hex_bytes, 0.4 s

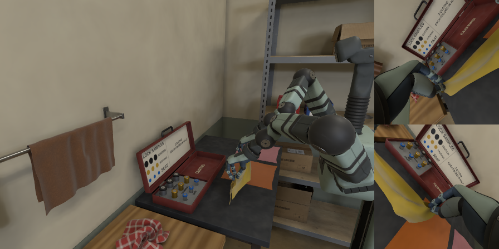R 266 455 934, 1 100 0, -91 1 43, 0, tips 9 37 103, 18 41 105, 3 57 104, -11 43 102. L 179 457 761, -2 100 1, 90 2 -43, 0, tips 11 -28 103, 17 -38 104, 4 -43 104, -11 -39 103. Base. Camera 616, -1 30 95, 100 2 0

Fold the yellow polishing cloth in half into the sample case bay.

7D580280080380D7F8FE880080080080080080080080080080080080082C7FE7F37FF7F8800FE880080080080080080080080080080080080085A4BC7F8
